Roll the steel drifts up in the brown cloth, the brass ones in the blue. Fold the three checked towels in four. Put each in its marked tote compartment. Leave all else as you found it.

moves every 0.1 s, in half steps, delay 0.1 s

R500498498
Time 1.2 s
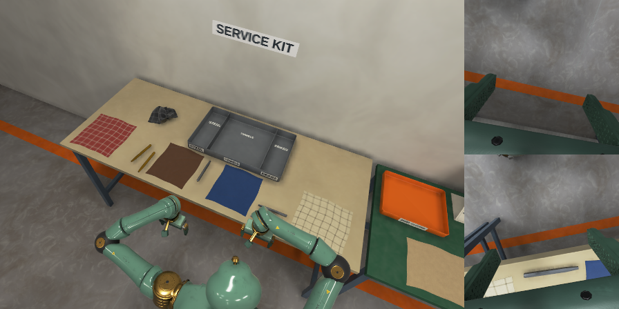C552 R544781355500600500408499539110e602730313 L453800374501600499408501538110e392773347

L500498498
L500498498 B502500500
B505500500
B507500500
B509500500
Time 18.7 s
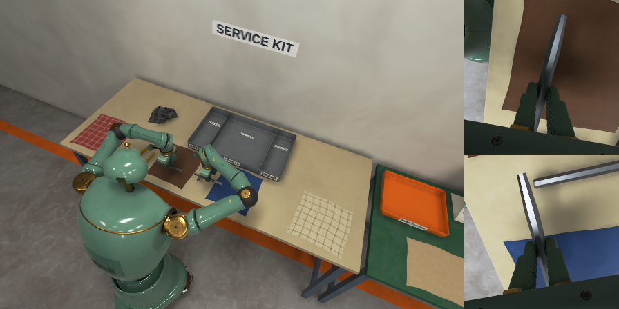C552 R488803446500600500538500592014e532747389 L434802463500600500539500592013e369763489

L497526506500502500500
L496556514
L495570517500502500500
L496564515500504500500
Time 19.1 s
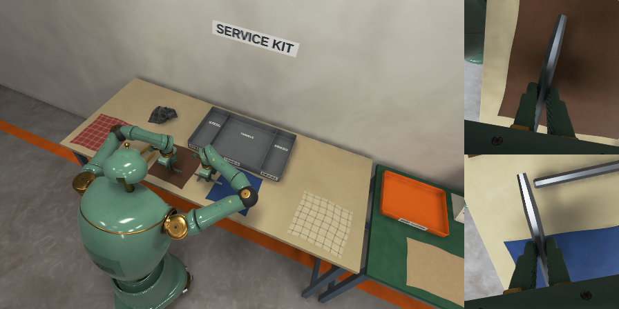C552 R488803446500600500538500592014e532747389 L434808464500600500540500592013e368768490

L497544508e492550501
L498524500500500498500e496532499
L498516498
L498514498500500500511
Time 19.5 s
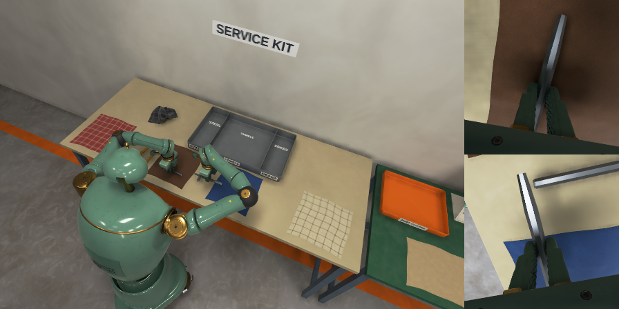C552 R488803446500600500538500592014e532747389 L434819467500600500541500591013e367779490

L500508500
hold
hold
hold
hold
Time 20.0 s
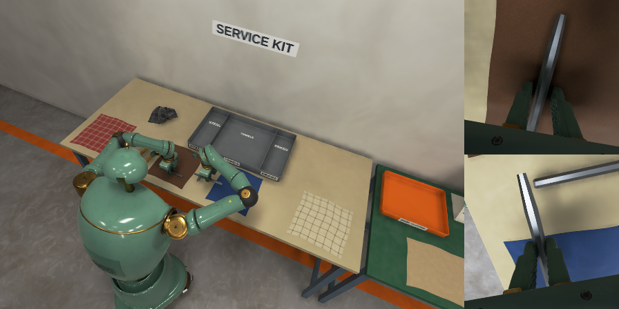C552 R488803446500600500538500592014e532747389 L434821467500600500541500591024e367780490

R485500506 L498480498
R470500513 L496462499
R463500518 L494456501
R460502520 L488458502500500500503
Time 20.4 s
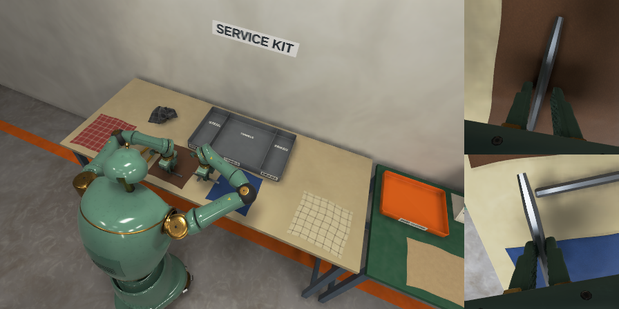C552 R484803448500600500538500592014e531746392 L433816467500600500541500591024e366777490

R447506526 L461464506
R432508534 L427468511500498500500e430480509
R423510538500502500500 L411470514e414484507
R423510538 L408470516500498500504e409480500
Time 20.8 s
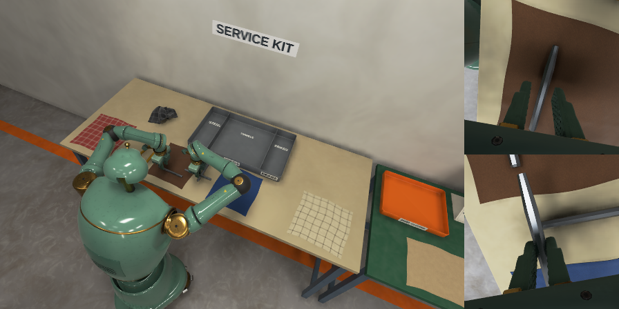C552 R472805455500600499539500592014e525745404 L422808469501600500540500592027e358770492

R423510536502502500500 L411470514e408480494
R423510536 L409470512500498502500e409480488
R423510538 L409470514e408482481
R425510539 L411470514500498502505e407482475
